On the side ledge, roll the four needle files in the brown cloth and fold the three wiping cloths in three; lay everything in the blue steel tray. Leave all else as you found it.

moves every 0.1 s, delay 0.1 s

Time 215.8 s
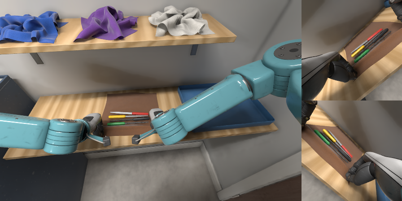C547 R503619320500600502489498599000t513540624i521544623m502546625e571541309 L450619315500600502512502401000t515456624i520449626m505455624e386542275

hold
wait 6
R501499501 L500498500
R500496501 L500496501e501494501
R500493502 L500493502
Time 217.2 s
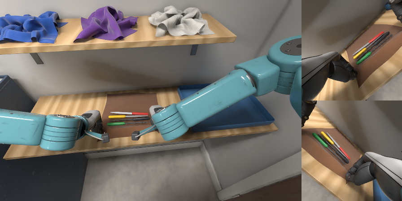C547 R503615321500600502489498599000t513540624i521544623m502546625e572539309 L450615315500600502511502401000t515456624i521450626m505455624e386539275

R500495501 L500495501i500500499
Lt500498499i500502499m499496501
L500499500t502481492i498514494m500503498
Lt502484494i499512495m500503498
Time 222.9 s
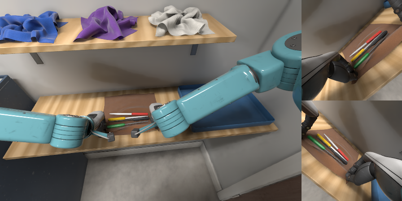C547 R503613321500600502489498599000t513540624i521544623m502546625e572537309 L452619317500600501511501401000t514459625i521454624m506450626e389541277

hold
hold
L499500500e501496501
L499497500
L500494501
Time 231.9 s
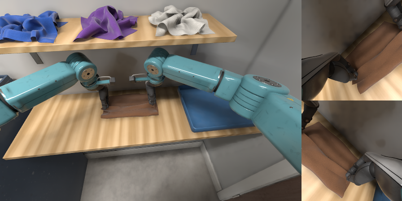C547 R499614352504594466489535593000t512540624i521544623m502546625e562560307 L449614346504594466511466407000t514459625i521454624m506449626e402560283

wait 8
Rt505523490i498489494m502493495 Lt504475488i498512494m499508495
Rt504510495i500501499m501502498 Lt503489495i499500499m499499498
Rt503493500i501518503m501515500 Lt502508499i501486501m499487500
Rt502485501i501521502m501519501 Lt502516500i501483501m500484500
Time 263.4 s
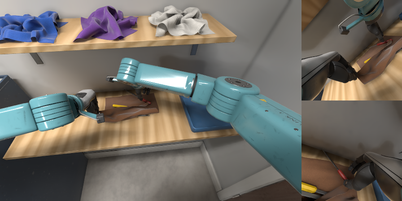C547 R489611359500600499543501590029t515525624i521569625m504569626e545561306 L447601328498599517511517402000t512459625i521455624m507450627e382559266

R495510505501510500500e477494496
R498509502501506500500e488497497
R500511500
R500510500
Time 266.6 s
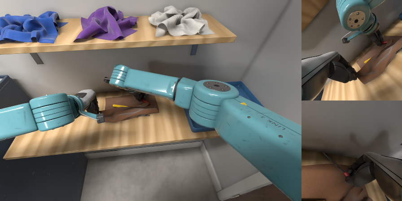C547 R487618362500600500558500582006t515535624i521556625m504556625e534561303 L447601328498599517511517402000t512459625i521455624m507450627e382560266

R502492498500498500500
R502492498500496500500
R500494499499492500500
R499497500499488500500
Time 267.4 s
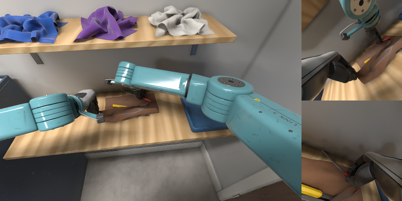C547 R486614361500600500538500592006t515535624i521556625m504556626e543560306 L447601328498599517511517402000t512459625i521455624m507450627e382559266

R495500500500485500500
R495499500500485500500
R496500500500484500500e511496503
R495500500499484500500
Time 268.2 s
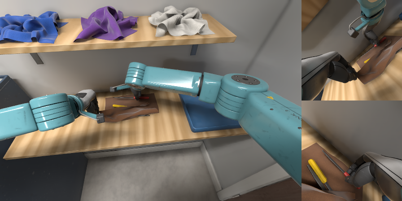C547 R482615361500600500491500600006t515535624i521556625m504556626e551559307 L447601328498599517511517402000t512459625i521455624m507450627e382560266

R499502500500496500500
hold
hold
R500502500500499500500
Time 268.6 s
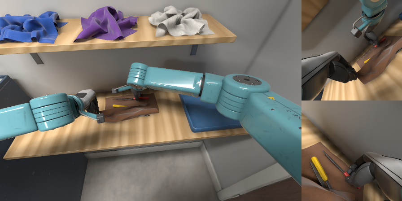C547 R482615361501600500485500599006t515535624i521556625m504556626e552560307 L447601328498599517511517402000t512459625i521455624m507450627e382560266

R500505500
R500507500500499500500
R500506500
hold
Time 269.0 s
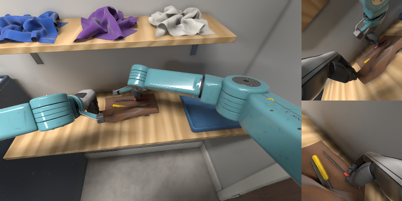C547 R482617361501600500484500599006t515535624i521556625m504556626e552560307 L447601328498599517511517402000t512459625i521455624m507450627e382560266

R500501500t500515495m500493497
hold
hold
Rt500508498i500496499m501497499
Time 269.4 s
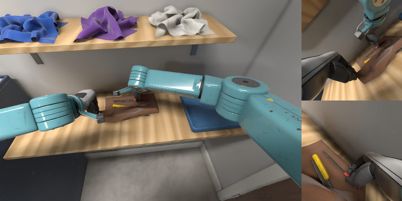C547 R482618361501600500484500599006t515535624i521556625m503556625e552561307 L447601328498599517511517402000t512459625i521455624m507450627e382560266

Rt501500500i500501500m501500500
Rt500499500m500501500
Rt500499500i500502500m500502500
Rt500498500i500502500m500502500
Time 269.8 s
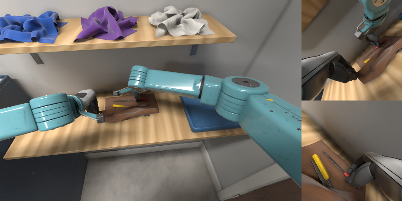C547 R482618361501600500484500599009t515533625i521558625m504557626e552561307 L447601328498599517511517402000t512459625i521455624m507450627e382560266

Rt500498500i500503500m500503500
Rt500493500i500508500m500510500
hold
hold
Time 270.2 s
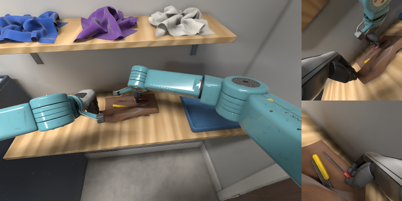C547 R482618361501600500484500599019t515529625i521563625m504563626e552561307 L447601328498599517511517402000t512459625i521455624m507450627e382560266

hold
hold
Rm500500499
hold
hold
Rt500501500
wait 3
R500496500
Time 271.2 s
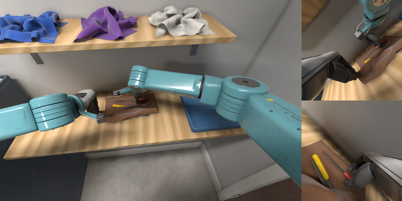C547 R482618361501600500484500599025t515527625i521567625m504567625e552561307 L447601328498599517511517402000t512459625i521455624m507450627e382560266

R500491500
R501487499
R503487498500501500500
R507489497500502500500
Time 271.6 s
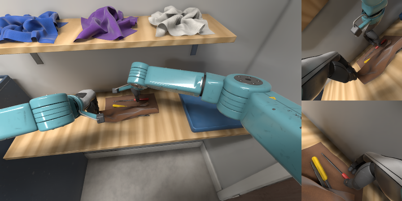C547 R482615361501600500484500599025t515527625i521567625m504568625e553560307 L447601328498599517511517402000t512459625i521455624m507450627e382560266

R511492495500502500500
R518494490500502500500e522496502
R524496486500502500500e528496501
R524498486
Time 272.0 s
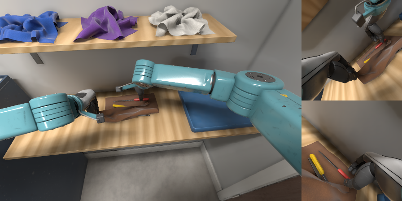C547 R488610358500600500487500599025t515527625i521567625m504568625e559558308 L447601328498599517511517402000t512459625i521455624m507450627e382559266

R518499490499501500500
R510500494
hold
hold
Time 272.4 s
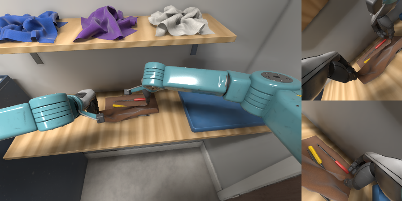C547 R494610354500600500488500599025t515527625i521567625m504568625e568558307 L447601328498599517511517402000t512459625i521455624m507450627e382559266

hold
R499503499
R498506498
R498509497
R499510498
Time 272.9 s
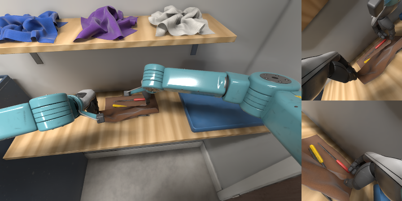C547 R494612353500600500488500599025t515527625i521567625m504568625e567558307 L447601328498599517511517402000t512459625i521455624m507450627e382559266

R499510499
R499509500
R499508500
R500507500
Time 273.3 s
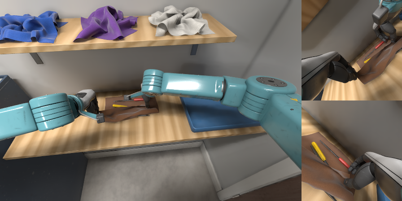C547 R494616353500600500488500599025t515527625i521567625m504568625e567560307 L447601328498599517511517402000t512459625i521455624m507450627e382559266

R500505500
R500503500
hold
hold
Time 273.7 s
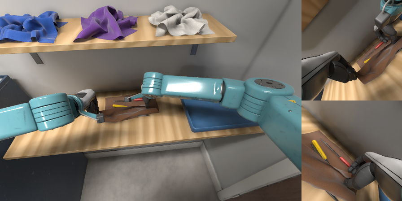C547 R494618353500600500488500599025t515527625i521567625m504568625e566562306 L447601328498599517511517402000t512459625i521455624m507450627e382559266

hold
Rt500506500i500496500m500496500
hold
Ri500496500m500496500
Rt500505500i500495500m500496500
Rt500505500m500496500
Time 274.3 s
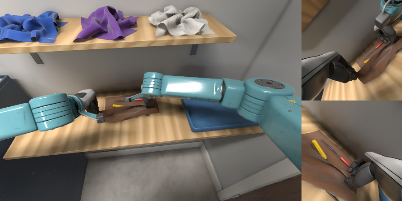C547 R494618353500600500488500599016t515532625i521563625m504564625e566562306 L447601328498599517511517402000t512459625i521455624m507450627e382559266

Rt500505500i500495500m500496500
Rt500505500i500495500m500496500
Rt500505500i500495500m500496500
Rt500505500i500495500m500496500
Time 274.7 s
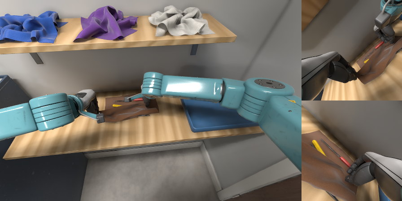C547 R494618353500600500488500599006t515537625i521558625m504559625e566562306 L447601328498599517511517402000t512459625i521455624m507450627e382559266

Rt500506500i500495500m500495500
Rt500506499i500494499m500495500
Rt500506499i500493499m500495500
Rt500506499i500493498m500495500
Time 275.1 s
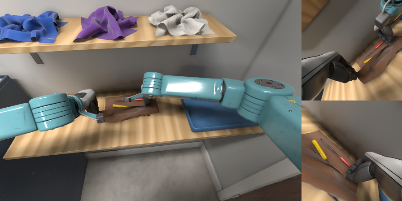C547 R494618353500600500488500599000t515541625i521554626m504554625e566562306 L447601328498599517511517402000t512459625i521455624m507450627e382559266

Rt500502499m500495500
R500501500t500503499i499497499m500499500
Rt502513495i498492497m500497498
Rt503523491i498486494m501494496
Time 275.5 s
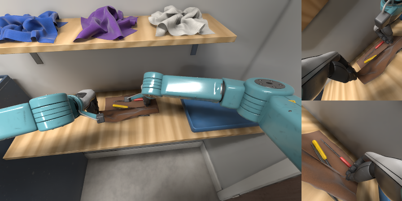C547 R494618353500600500488500599000t514541626i522551626m504550626e566562306 L447601328498599517511517402000t512459625i521455624m507450627e382559266

Rt504529487i498481491m501492495
hold
hold
hold
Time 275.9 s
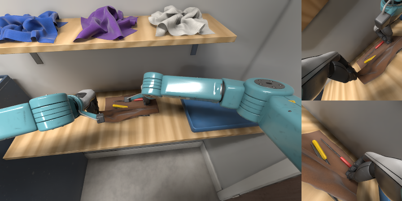C547 R494618353500600500488500599000t514546624i522549625m504549625e566562306 L447601328498599517511517402000t512459625i521455624m507450627e382559266

hold
hold
hold
R501497499
R501494497
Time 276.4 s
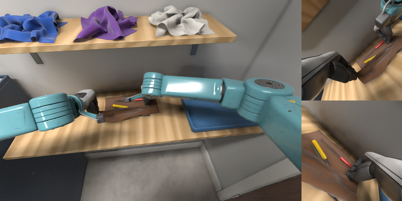C547 R494618353500600500488500599000t513548623i521549625m504549624e566562306 L447601328498599517511517402000t512459625i521455624m507450627e382559266

R502491495
R503489495
R503488495
R503488494
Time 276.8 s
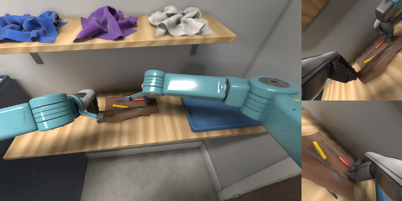C547 R495614351500600500488500599000t513548623i521549625m504549624e568561306 L447601328498599517511517402000t512459625i521455624m507450627e382559266

R502491495
R501494497
R501497499t503506497i499494497m500499499
hold
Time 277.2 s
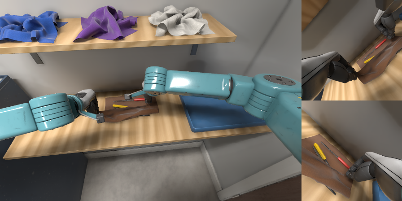C547 R495611349500600500488500599000t513548623i521549625m504549624e570559307 L447601328498599517511517402000t512459625i521455624m507450627e382559266

Ri499493497
Rt502508496
Rt501502498i500495498m499500500
Rt501499499i500498499m499501501
R501500499t500497500i501499500m499503502 L500500498
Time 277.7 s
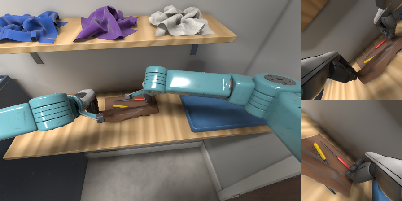C547 R495610349500600500488500599000t514547623i522552626m504549624e570559307 L447601328498599517511517402000t512459625i521455624m507450627e382559266

R502499498t500491501i501506501m499509502 L500500494
R505498497t500481501i502515502m499516502e505496500 L500500490501500500500
R506497496t500478501i501517501m499517500 L499500485
R507496494i500515500m501514500 L499500482502500500500
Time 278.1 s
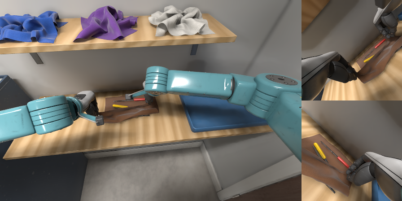C547 R496610349500600500488500599003t513538623i523556626m502557626e571558307 L447601326498598518511518402000t512459625i521455624m507450627e382560265

R507496493t501492501i498508499 L499501481502500501500
R507496493t501498500i498503499m501503500 L500501481502500501500
R507496493 L500501481
R507496492t501501500 L499503482502500500500
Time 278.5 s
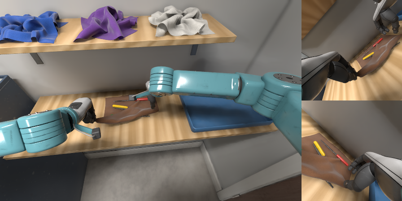C547 R499608346500600500488500599033t514523624i522571626m503571626e574558306 L446601318497598521511521403000t512459625i521455624m507450627e380561262

R506496491m501499499 L499504483
R505496492i499499499 L500505487501500500500
L500503494
hold
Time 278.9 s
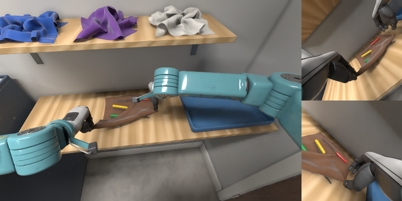C547 R502607343500600500488500599032t515523624i521570626m504570625e578557306 L446602311498597523511523403000t512459625i521455624m507450627e378563259

hold
hold
hold
Rt508504501i501507501m500502501
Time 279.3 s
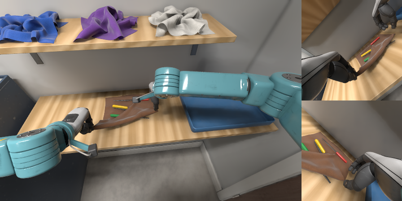C547 R502606342500600500488500599031t515523624i521569625m504570625e578557305 L446603311498597523511523403000t512459625i521455624m507450627e378563259

Rt533519496i502524500m500517504
Rt549538483i504551490m500540502
Rt545555466i504559479m500570485
Rt516561456i504549473m500565475
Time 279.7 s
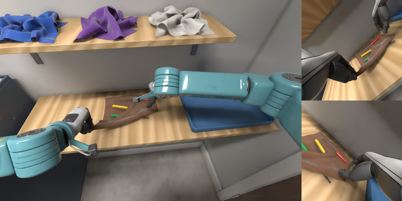C547 R502606342500600500488500599039t555546617i523605623m504596629e578557305 L446603311498597523511523403000t512459625i521455624m507450627e378563259

Rt493549462i502525481
Rt492524480i501510490
Rt494508494i500498501m500503497
Rt499500501i499479512m501487509
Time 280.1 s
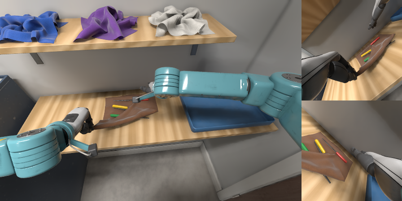C547 R502606342500600500488500599030t562601575i526641599m504651605e578557305 L446603311498597523511523403000t512459625i521455624m507450627e378563259

Rt501497503i497455512m501461515
Rt504495504i497451504m501443508
Rt501497503i498463495m500451499
Rt503497502
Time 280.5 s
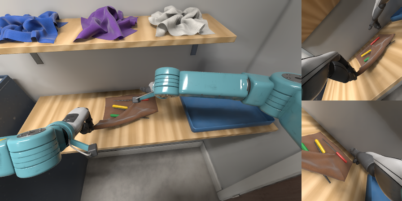C547 R502606342500600500488500599000t563598578i523593611m505604619e578557305 L446603311498597523511523403000t512459625i521455624m507450627e378563259

Rt501499501i500492496m500490496
Rm500495496
Rm500497497
R497500500500498500500 L500499501499500500500
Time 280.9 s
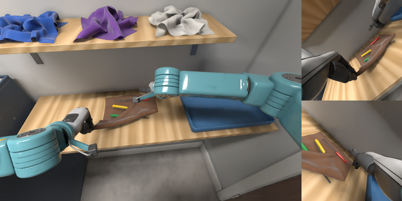C547 R502606342500600500488500599000t565596580i523581605m505585612e578557305 L446603311498597523511523403000t512459625i521455624m507450627e378563259

R493500501500496500500t500499500 L500497502497500500500
R488500501500493500500 L499496503495500500500e500491505
R484500502500490500500 L498495504493500499500
R483500503501488500500 L498494504492500499500
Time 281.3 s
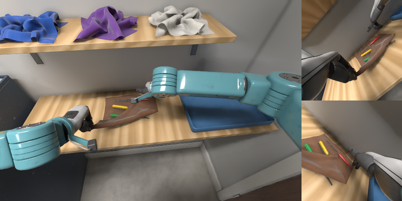C547 R498606343500600499481501598000t565596580i523581605m505584611e576557306 L446602312498598518511518402000t512459625i521455624m507450627e378561260

R482500502501488500500 L499494504492499499500
R482500502500488500500t500501500 L499494504492499499500
R482500502500488501500e492496503 L499493504493500500500
R485500503500490501500 L499494503494500500500
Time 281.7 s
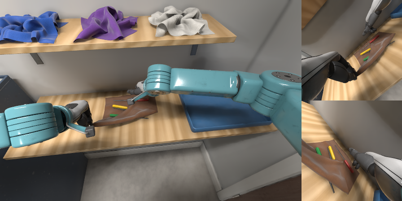C547 R491607344501600500464500593000t565595580i523581605m505584611e573557307 L445599313499600506512506401000t512458625i521455624m507450627e379558262

R490500502500493500500 L499495503495500499500
R494500501500496500500t500499500
Rt501499500 L500499501499500500500
Rt500499500 L500500500
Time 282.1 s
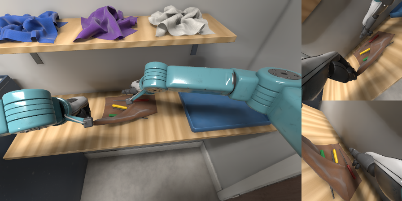C547 R487606344501600500455500590000t565596580i523581605m505584611e570555308 L445597314500600500512500401000t512458625i521455624m507450627e379556263

hold
Rt499500500
Rt503496503i500501504m500500501
Rt512473518i499507513m500504504
Rt502441536i498517518m500508508
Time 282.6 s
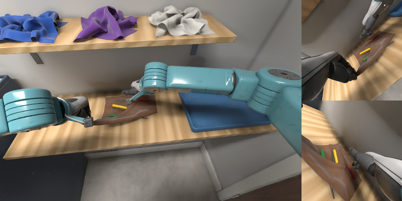C547 R487606344500600500456500590000t566593581i523582608m505585611e570555308 L445597314500600500512500401000t512458625i521455624m507450627e379556264

Rt471415541i498524513m500515511
Rt443416527i499513507m499514509
Rt448445510
Rt472471499i500501501m500507503
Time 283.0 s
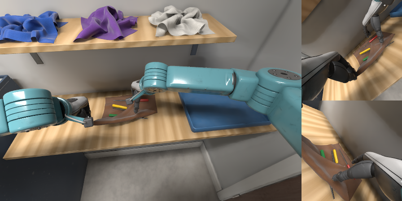C547 R487607344500600500456500590082t537506626i521605624m504601623e570556307 L445597314500600500512500401000t512458625i521455624m507450627e379556264

Rt491489497
Rt495496499m500503501
R499500500500499500500t495505501i500498501m500497500
R498500502500497500500t497511501i500493501m500490500
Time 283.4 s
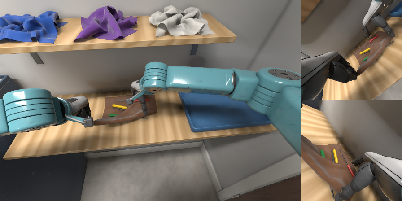C547 R487606344500600500455500590096t517488623i521604625m504606625e570556307 L445597314500600500512500401000t512458625i521455624m507450627e379556264

R496500504500493500500t499515501i500488501m500488500
R495500506500489500500t500512500i500488500m500488500
R494501507500486500500t499510500i500490500m500488500
R493502507500484500500t499512500i500490500m500488500
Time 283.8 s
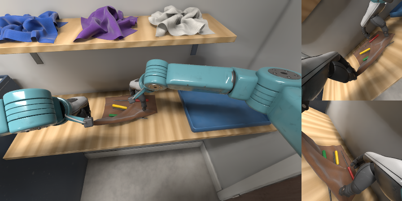C547 R485607346501600500445500583073t516504625i521591626m504593625e570555308 L445597314500600500512500401000t512458625i521455624m507450627e379556264

R492502507500484501500t500513500i500489500m500488500
R492502507500484501500t500512500i500490500m500488500
R493503507500485500500t500510500i500489500m500488500
R493504507500485500500t500499500i500499500m500499500
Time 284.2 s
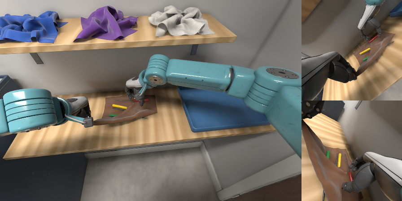C547 R482608349500600500427500568046t515517625i521579626m504578625e569555308 L445597314500600500512500401000t512458625i521455624m507450627e379556264

R493505506500484500500t501508498i500493498m500497499
R493508505500484500500t500502500i500495500m500496500
R493510504500484500500t500504500m500495500e489502500
R495510504500487500500t500499500i500501500m500500501
